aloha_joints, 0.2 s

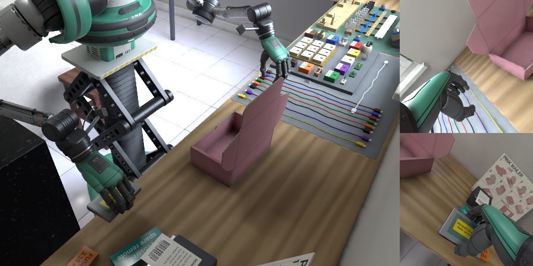R joints -37 57 29 125 52 -53 13, 380 -384 859, 0 0 -100, 99 10 0, 72, tips 15 3 125, 21 90 126, 4 90 126, -13 90 121, -27 88 109. L joints 7 48 -2 121 46 -74 11, 462 281 903, 0 -1 -100, -97 25 0, 39, tips 15 -20 124, 21 -74 125, 4 -74 125, -13 -75 121, -28 -77 110. Torso joints 278. Base. Camera 846 -684 1535, -43 61 -67, 81 59 2
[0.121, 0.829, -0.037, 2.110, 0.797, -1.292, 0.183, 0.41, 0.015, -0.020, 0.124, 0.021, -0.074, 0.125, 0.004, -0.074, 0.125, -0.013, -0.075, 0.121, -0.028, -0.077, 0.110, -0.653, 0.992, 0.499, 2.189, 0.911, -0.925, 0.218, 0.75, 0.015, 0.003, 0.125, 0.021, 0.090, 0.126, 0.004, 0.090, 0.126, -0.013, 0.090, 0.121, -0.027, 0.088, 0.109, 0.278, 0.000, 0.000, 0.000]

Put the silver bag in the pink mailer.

[0.120, 0.829, -0.038, 2.110, 0.796, -1.292, 0.183, 0.41, 0.015, -0.020, 0.124, 0.021, -0.074, 0.125, 0.004, -0.075, 0.125, -0.013, -0.076, 0.121, -0.028, -0.077, 0.110, -0.674, 1.010, 0.575, 2.223, 0.961, -0.975, 0.225, 0.59, 0.015, 0.014, 0.125, 0.021, 0.085, 0.126, 0.005, 0.087, 0.126, -0.012, 0.088, 0.121, -0.027, 0.088, 0.109, 0.278, 0.000, 0.000, 0.000]
